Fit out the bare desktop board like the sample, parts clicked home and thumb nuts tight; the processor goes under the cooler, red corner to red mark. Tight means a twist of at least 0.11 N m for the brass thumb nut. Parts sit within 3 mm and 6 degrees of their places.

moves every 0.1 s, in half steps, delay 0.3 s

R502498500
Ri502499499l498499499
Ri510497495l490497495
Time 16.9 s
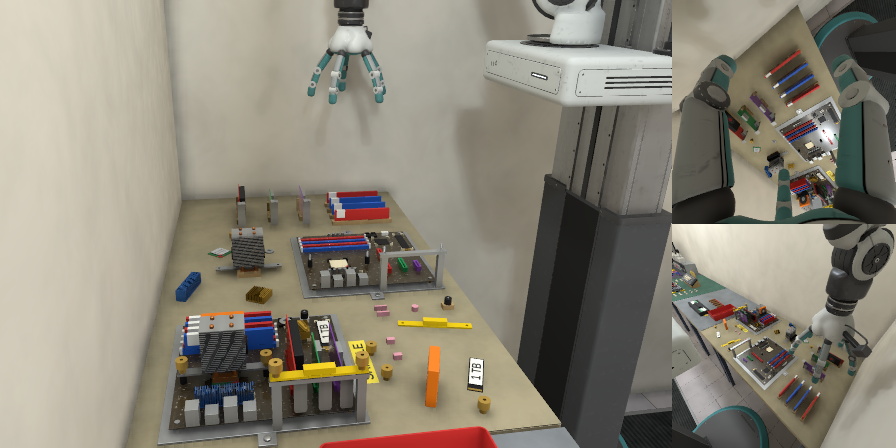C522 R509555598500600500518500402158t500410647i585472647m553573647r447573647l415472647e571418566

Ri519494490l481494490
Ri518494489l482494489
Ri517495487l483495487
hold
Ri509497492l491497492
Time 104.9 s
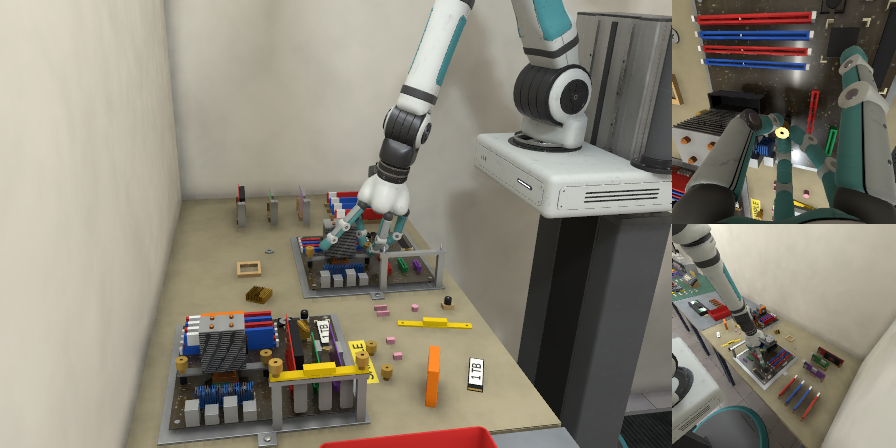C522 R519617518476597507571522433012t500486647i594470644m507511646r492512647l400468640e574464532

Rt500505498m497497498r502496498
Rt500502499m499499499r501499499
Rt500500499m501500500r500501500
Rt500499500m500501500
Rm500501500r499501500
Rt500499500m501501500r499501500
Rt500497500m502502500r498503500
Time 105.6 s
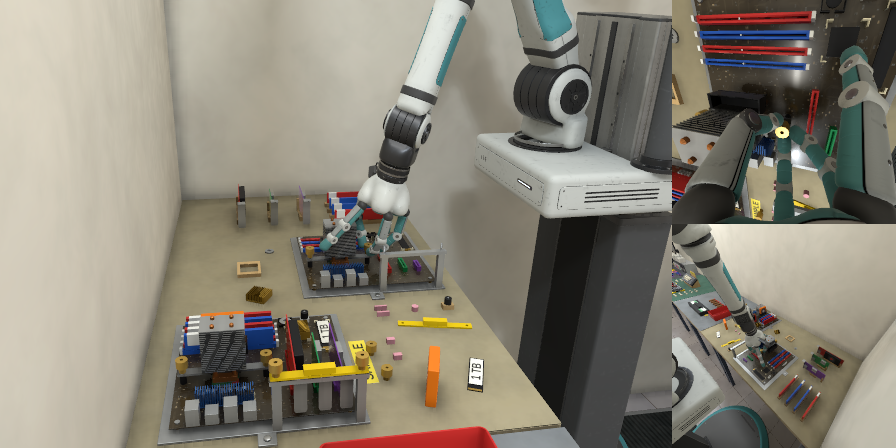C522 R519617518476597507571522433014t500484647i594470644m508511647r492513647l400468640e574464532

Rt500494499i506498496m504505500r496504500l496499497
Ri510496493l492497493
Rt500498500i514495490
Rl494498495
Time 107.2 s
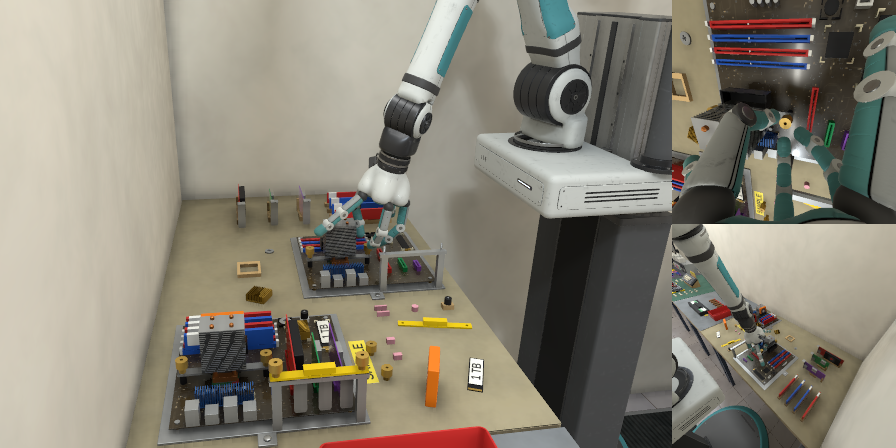C522 R519609517476597506571522433027t500479647i613463629m512517647r487517647l387463629e583461535

R500456502
R500472502
hold
hold
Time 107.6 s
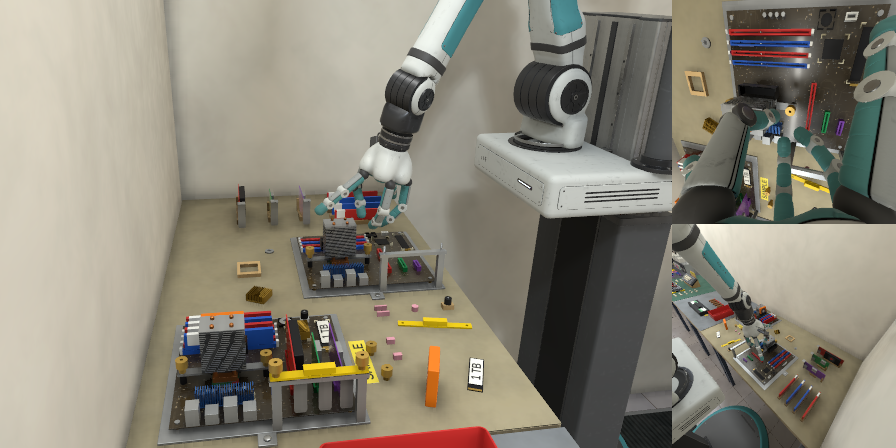C522 R519599517476597506571522433027t500479647i613463629m512517647r487517647l387463629e592458539

hold
hold
hold
Rt500497501i499500501m502503501r498503501l502501501
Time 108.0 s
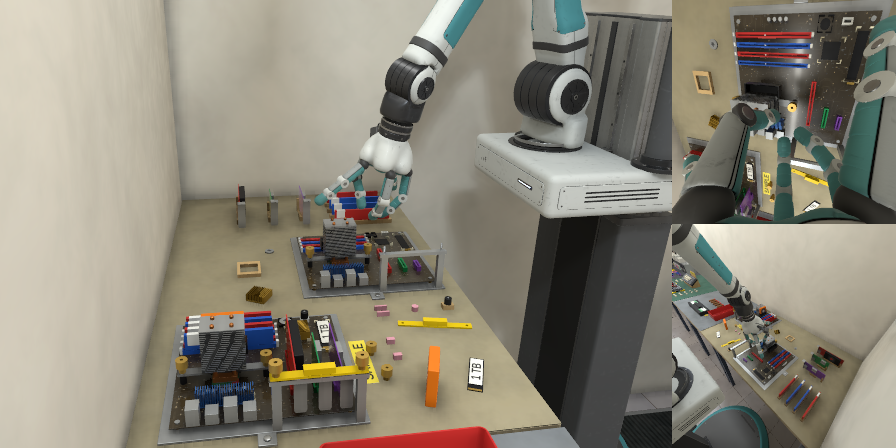C522 R519597517476597506571522433027t500479647i613463629m512517647r487517647l387463629e593458540

Rt500480505i493502506m512516505r488516505l508503506
Rt500457506i483506513m526536506r474535506l517506513
Rt500444500i477508515m534547500r466547500l522507514
Rt500453494i480507511m529540494r471540494l519506511
Rt500473493l512504506
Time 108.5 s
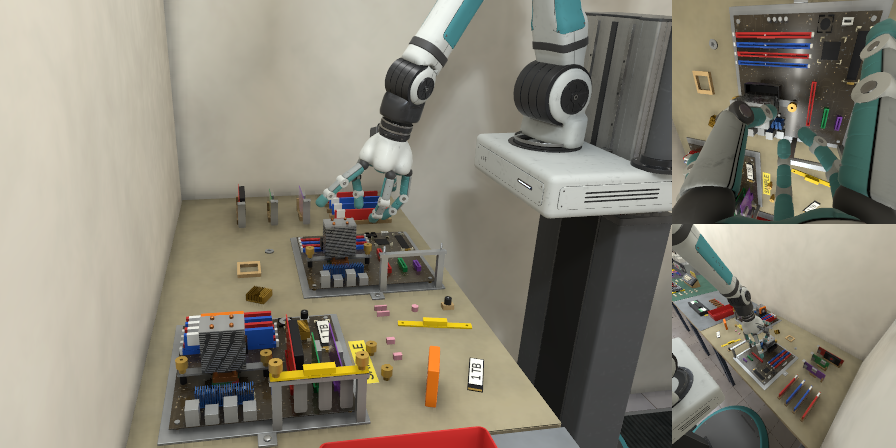C522 R519597517476597507571522433067t500457653i606466635m524533652r476533652l395466635e593458540

hold
Rt500497499
hold
hold
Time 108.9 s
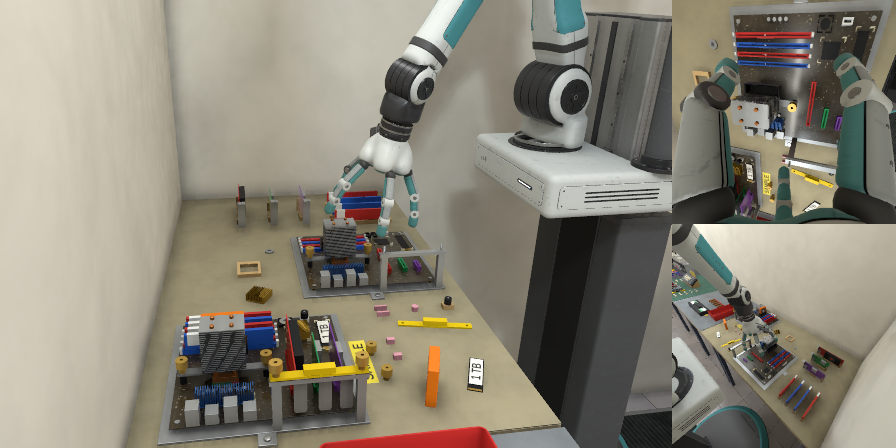C522 R519597517476597507571522433158t500411647i586472646m552571647r448572647l413472646e593458540

Rt500508500i496501500m498497500r502497500l504501500
Rt500512500i492502500m496494500r504494500l507502500
Rt500511500i490503500m494492500r506492500l509503500
Rt500508500i490503500m494492500r506492500l509503500
Rt500505500i490503500m494492500r506492500l510503500
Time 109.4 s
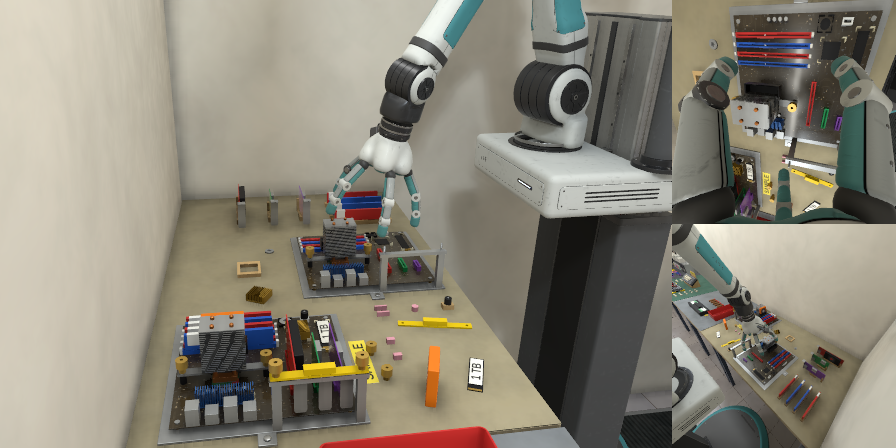C522 R519597517476597507571522433153t500417647i581474647m550569647r449569647l418473647e593458540

Rt500505500i490503500m494492500r506492500l510503500
Rt500504500i490503500m493491500r507491500l510503500
Rt500505500i490504500m493491500r507491500l511504500
Rt500506500i489504500m493491500r507491500l511504500
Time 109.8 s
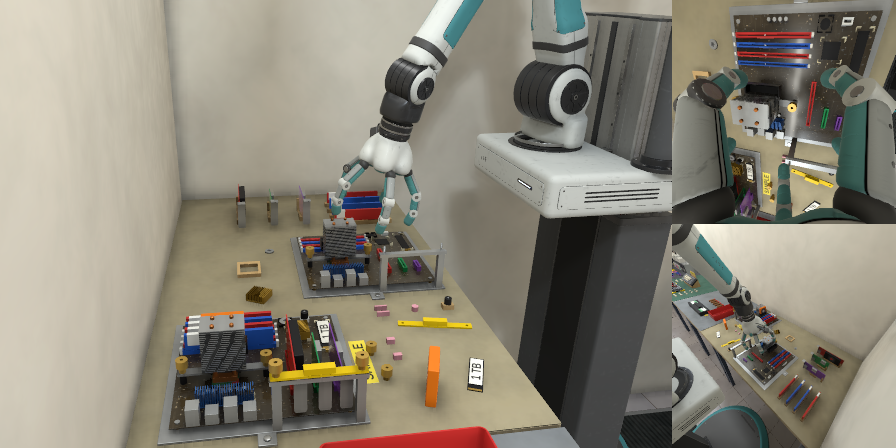C522 R519597517476597507571522433130t500427647i569478646m543559647r457559647l431477647e593458540

Rt500507499i489504500m493491500r506491500l511504500
Rt500508500i489503500m493491500r507491500l511503500
Rt500509500i489503500m493490500r507491500l511503500
Rt500509500i489503500m493490500r507491500l511503500
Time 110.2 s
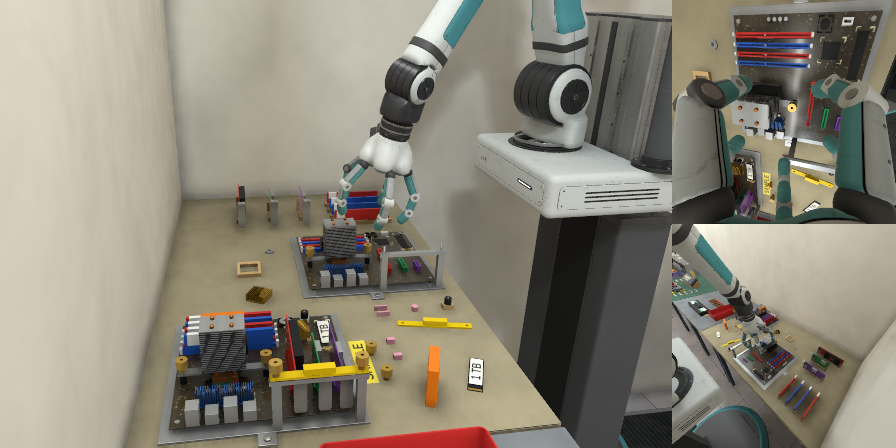C522 R519597517476597507571522433107t500434647i556482646m534548647r465548647l444482647e593458540

Rt500509500i489504500m493490500r507490500l511504500
Rt500509500i489504500m494491500r507490500l511504500
Rt500510500i489504500m494491500r507490500l511504500
Rt500510500i489504500m493491500r507491500l511504500
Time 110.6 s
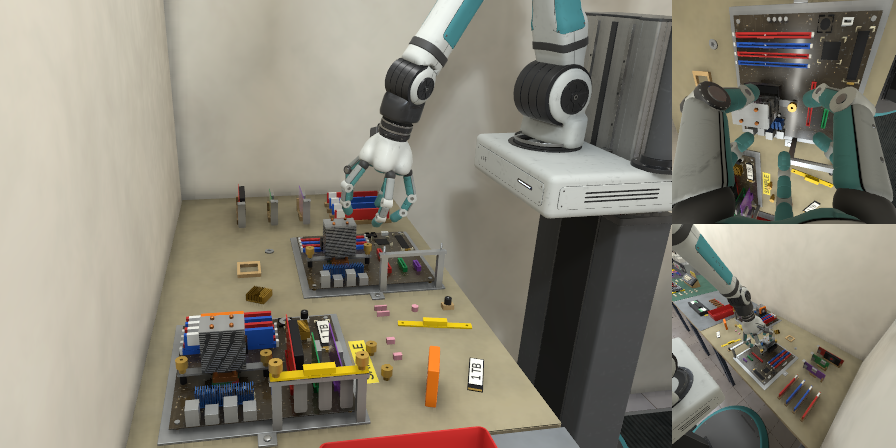C522 R519597517476597507571522433081t500445647i543486647m526536647r473537647l457486647e593458540

Rt500511500i489504500m493490500r507491500l511504500
Rt500511500i489504500m493490500r507490500l511504500
Rt500511500i495501500m497495500r503495500l506502500
Rt500511500i495501500m497495500r503495500l506502500
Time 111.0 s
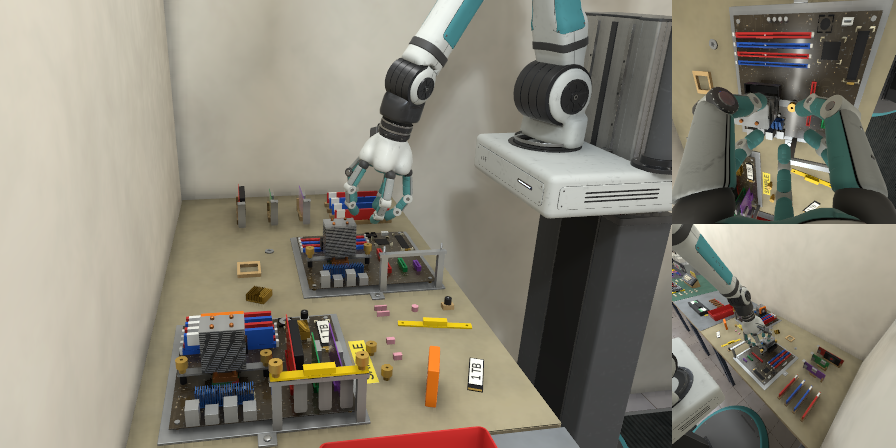C522 R519597517476597507571522433054t500458647i530491647m518525647r482526647l470490647e593458540

Rt500511500i496501500
Rt500506500
Rt500506499m499499499r501498499l502500499
Rt500503499i495502498m497496498r503496498l505501498
